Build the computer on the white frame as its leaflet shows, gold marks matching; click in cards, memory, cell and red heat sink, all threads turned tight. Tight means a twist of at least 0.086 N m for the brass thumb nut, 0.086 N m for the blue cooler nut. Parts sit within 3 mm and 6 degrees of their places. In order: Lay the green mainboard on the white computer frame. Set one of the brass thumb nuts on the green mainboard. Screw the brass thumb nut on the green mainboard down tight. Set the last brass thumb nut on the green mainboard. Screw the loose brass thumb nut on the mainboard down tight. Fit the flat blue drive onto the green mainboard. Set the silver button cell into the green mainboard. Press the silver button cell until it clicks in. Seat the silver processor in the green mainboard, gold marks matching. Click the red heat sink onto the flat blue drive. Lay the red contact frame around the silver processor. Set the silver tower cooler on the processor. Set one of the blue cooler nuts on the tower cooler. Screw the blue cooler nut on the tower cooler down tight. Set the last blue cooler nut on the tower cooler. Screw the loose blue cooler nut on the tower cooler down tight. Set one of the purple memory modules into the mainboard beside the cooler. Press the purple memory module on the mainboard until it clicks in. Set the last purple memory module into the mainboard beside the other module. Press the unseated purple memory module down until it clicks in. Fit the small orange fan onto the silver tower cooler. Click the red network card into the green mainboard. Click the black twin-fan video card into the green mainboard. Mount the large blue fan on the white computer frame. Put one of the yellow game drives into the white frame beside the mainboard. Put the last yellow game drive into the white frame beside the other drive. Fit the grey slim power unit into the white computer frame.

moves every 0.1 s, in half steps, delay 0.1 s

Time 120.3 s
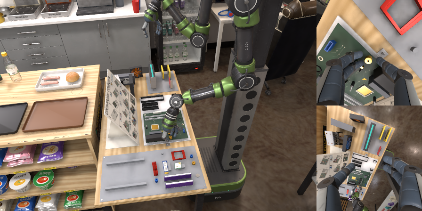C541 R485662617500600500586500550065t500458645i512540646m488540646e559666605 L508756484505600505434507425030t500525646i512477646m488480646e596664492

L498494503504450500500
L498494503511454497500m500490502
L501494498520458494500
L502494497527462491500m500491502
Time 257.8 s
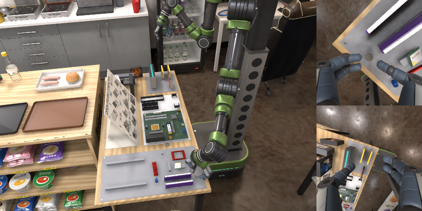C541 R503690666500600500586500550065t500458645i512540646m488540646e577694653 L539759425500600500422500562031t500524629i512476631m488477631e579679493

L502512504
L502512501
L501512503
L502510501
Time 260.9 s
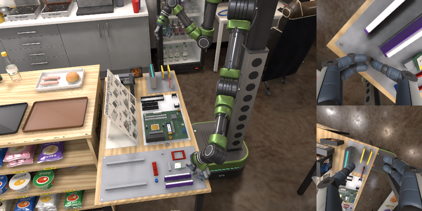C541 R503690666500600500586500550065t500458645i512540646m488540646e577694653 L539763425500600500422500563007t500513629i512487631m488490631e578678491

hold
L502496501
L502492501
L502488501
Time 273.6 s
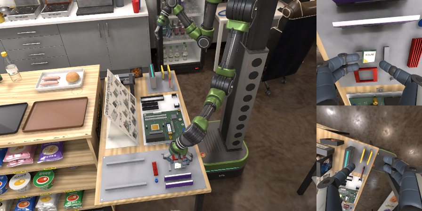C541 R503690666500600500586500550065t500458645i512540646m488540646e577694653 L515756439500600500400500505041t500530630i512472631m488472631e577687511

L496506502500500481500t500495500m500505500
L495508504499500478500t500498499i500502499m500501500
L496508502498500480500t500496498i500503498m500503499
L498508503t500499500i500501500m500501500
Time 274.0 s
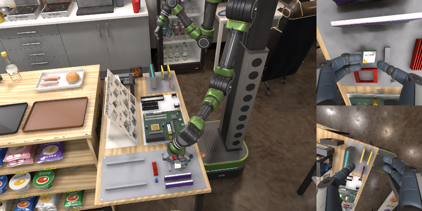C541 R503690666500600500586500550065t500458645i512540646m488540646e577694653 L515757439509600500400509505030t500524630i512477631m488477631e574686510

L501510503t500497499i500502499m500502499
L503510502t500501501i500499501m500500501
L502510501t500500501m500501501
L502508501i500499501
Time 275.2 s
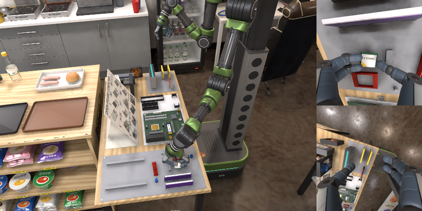C541 R503690666500600500586500550065t500458645i512540646m488540646e577694653 L515761439514599499401514505027t500522630i512478631m488480630e572685508

Lm500498502
hold
hold
Lm500498501
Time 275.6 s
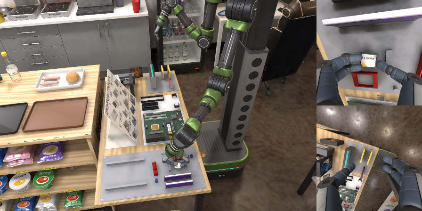C541 R503690666500600500586500550065t500458645i512540646m488540646e577694653 L515761439514599499401514505027t500522630i512478631m488479630e572685508

L503500502m500498501
L506498501
L511498502m500498501
L512498500m500498501
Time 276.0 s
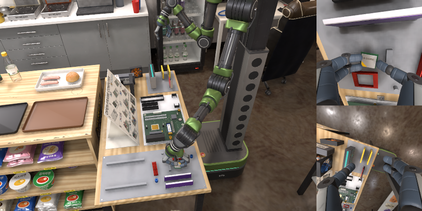C541 R503690666500600500586500550065t500458645i512540646m488540646e577694653 L515761439514599499401514505028t500522630i512478631m488478631e572685508

L513500501m500499500
L513498501m500501500
L513498501m500501499
L514498499
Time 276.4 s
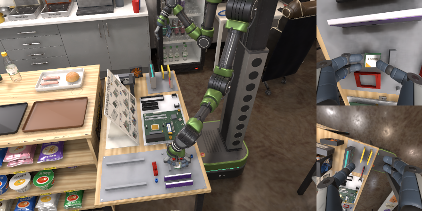C541 R503690666500600500586500550065t500458645i512540646m488540646e577694653 L517761439514599499401514505028t500522630i512478631m488477631e573686509

L514500499
L513500501
L513500501
L513498501
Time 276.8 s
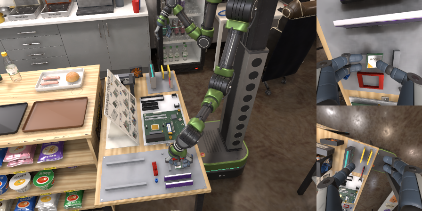C541 R503690666500600500586500550065t500458645i512540646m488540646e577694653 L519761439514599499401514505028t500522630i512478631m488478631e574686510

hold
L506500501
hold
hold
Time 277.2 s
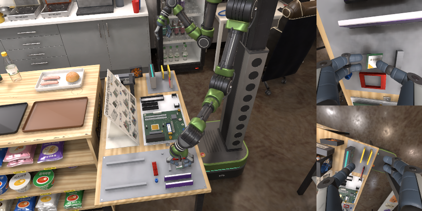C541 R503690666500600500586500550065t500458645i512540646m488540646e577694653 L520761439514599499401514505028t500523630i512478631m488478631e575686510

L503488502501500503500t500508500i500494500m500494500
L504476500502500508500t500509499m500493500
L503466499501500517500
L502468501501500522500t500502500
L502480501500500519500m500499500
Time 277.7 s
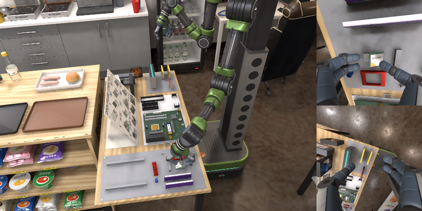C541 R503690666500600500586500550065t500458645i512540646m488540646e577694653 L520758439510600500401510505041t500530629i512473631m488472631e577687511

L502490501501500514500
Lt500499500
L499500502
hold
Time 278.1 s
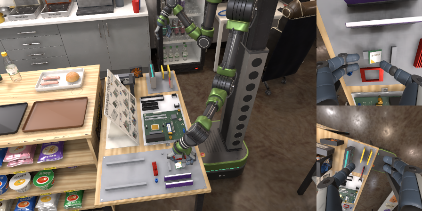C541 R503690666500600500586500550065t500458645i512540646m488540646e577694653 L520756439500600500400500505042t500530629i512472631m488471631e579688513

hold
L502498501
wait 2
L497484501500496500500
L492474502500492500500
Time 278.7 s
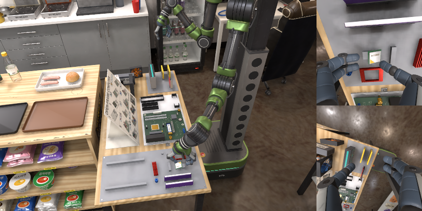C541 R503690666500600500586500550065t500458645i512540646m488540646e577694653 L520756439500600500400500505041t500530629i512472631m488471631e579688513

L485482502499488502500
L481502505499488502500
L483512504499490502500
L492514502500492500500
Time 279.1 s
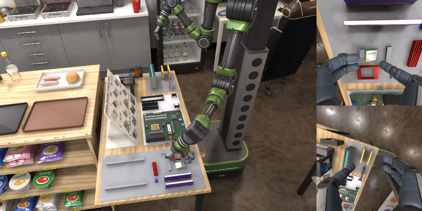C541 R503690666500600500586500550065t500458645i512540646m488540646e577694653 L517754439500600500400500499041t500530629i512472631m488471631e578688513

hold
L502504501
hold
hold
hold
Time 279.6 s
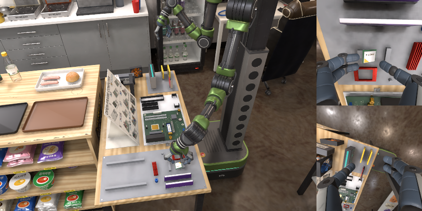C541 R503690666500600500586500550065t500458645i512540646m488540646e577694653 L516756439500600500400500496041t500530629i512472631m488471631e578688513

L499500502499500494500t500495500i500506499m500505500
L497504501498500487500
L493508500498500480500t500495500m500505500
L492510502500498477500t500495500i500504500m500505500
L493510500501498479500t500499500i500501500m500501500
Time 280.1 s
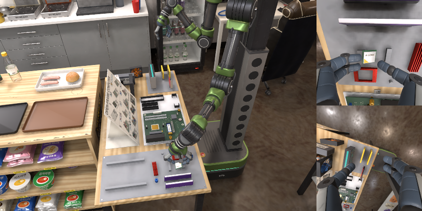C541 R503690666500600500586500550065t500458645i512540646m488540646e577694653 L516757439506600500400506496032t500525629i512477630m488476631e576687512

L497512501t500497498i500503499m500503499
L500512500t500499500i500501500m500501500
L502512501t500497499i500502499m500502499
L503510502t500499501i500500501m500501500
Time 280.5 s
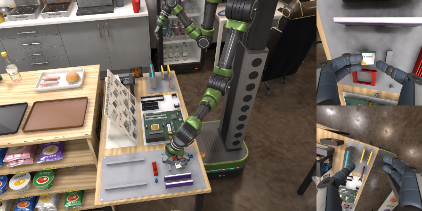C541 R502690666500600500586500550065t500458645i512540646m488540646e577694653 L515759439515599500401515495026t500522628i512480630m488479630e573686510

L502508504t500499500i500501500m500501500
L502506501t500501501i500499501m500499501
L502506501i500500501m500500501
L502506501i500500501
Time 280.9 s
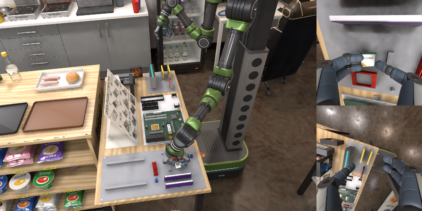C541 R503690666500600500586500550065t500458645i512540646m488540646e577694653 L515761439515599500401515495024t500521629i512480630m488480630e573686509

L502506501
L502498501
hold
Lm500501500
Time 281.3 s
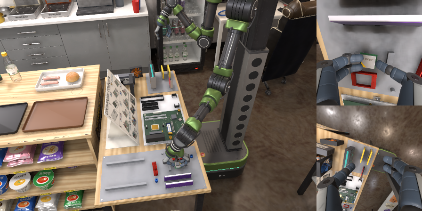C541 R503690666500600500586500550065t500458645i512540646m488540646e577694653 L515761439515599500401515495025t500522629i512480631m488479630e572685509

hold
hold
Li500499500
hold
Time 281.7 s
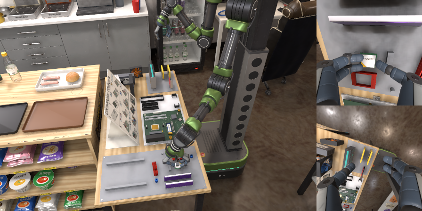C541 R503690666500600500586500550065t500458645i512540646m488540646e577694653 L515761439515599500401515495025t500522629i512480631m488480630e573685509

L505500503
L508498502
L512498503
L513498501m500499500
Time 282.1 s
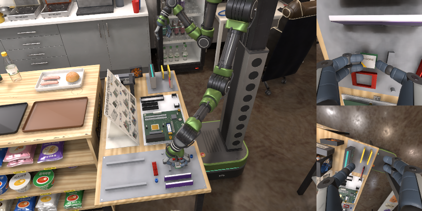C541 R503690666500600500586500550065t500458645i512540646m488540646e577694653 L516761439515599500401515495025t500522629i512480630m488480630e573686509

L515498502
L515498502
L515500502
L515498502
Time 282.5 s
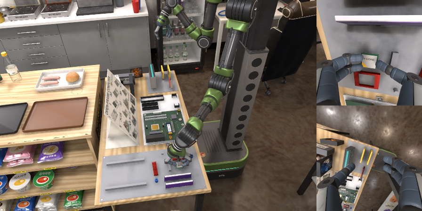C541 R503690666500600500586500550065t500458645i512540646m488540646e577694653 L518761439515599500401515495025t500522629i512480630m488480630e574686510

L513498501t500499500
L512500500
hold
L504498500
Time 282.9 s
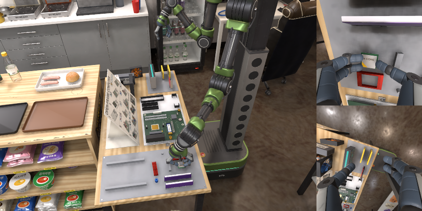C541 R503690666500600500586500550065t500458645i512540646m488540646e577694653 L520761439515599500401515495025t500521629i512479631m488480630e575687511

L503498502i500501500
hold
hold
L502486501500500504500t500507500i500494500m500494500
L502474501499500509500t500511500i500491500m500492500
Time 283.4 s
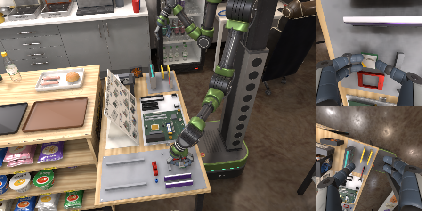C541 R503690666500600500586500550065t500458645i512540646m488540646e577694653 L520761439515599500401515495024t500521629i512480631m488480630e575687511

L502466501499500516500t500509500
L502468501499502521500t500504500
L502480501499502521500
L501494503499500516500t500499500
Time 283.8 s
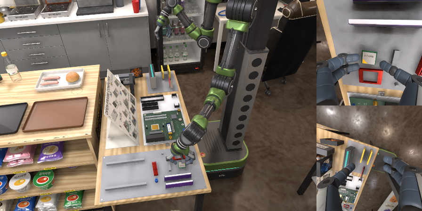C541 R503690666500600500586500550065t500458645i512540646m488540646e577694653 L520756439507600500400507495042t500530629i512472631m488472630e578688513

L502500501
hold
hold
hold
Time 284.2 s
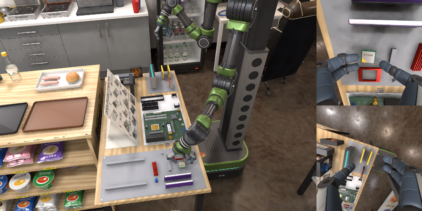C541 R503690666500600500586500550065t500458645i512540646m488540646e577694653 L520756439500600500400500495041t500530629i512471631m488472630e580689515

hold
L503508502
L506516501
L506524501
L504524500499500502500
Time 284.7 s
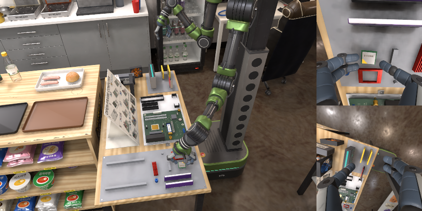C541 R503690666500600500586500550065t500458645i512540646m488540646e577694653 L520758439500600500400500495041t500530629i512471631m488472630e580689515

L503520502
L502514501
hold
L502502501
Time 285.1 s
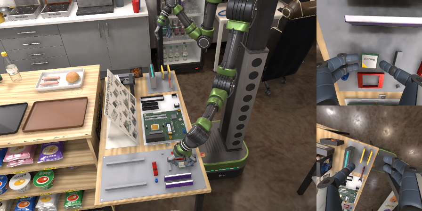C541 R503690666500600500586500550065t500458645i512540646m488540646e577694653 L521761439500600500400500495041t500530629i512471631m488472630e580689515

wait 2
Lt500492500i500508500m500508500
Lt500488500i500512500m500512500
Lt500488500i500512500m500512500
Lt500500499i500500499m500500499
